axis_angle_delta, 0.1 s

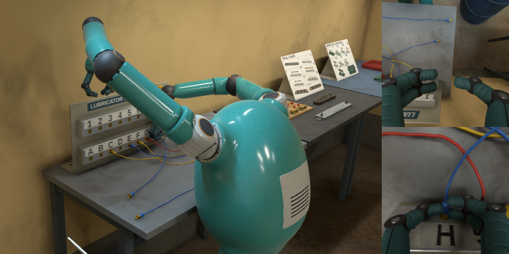R 584 -167 60, 22 3 -97, -13 99 0, 4, tips 0 -11 130, 12 10 131, -12 10 132. L 440 268 385, -13 1 -99, 1 100 1, 24, tips 0 22 129, 12 -20 130, -12 -20 130. Base. Camera -755 1201 861, 60 -72 -36, -75 -65 5

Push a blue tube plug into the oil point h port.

right position: -0.1 -0.1 0.0; rotation: -0.54 0.84 -0.04 0.1; gripper: 0.0; thumb: 0.0 1.9 -1.5; index: 0.0 -1.5 -1.0; middle: 0.0 -1.9 -1.2
left position: -0.1 0.0 0.0; gripper: 2.4; thumb: 0.0 0.0 0.0; index: 0.0 0.0 0.0; middle: 0.0 0.1 0.0
base: 0.0 0.0 0.0
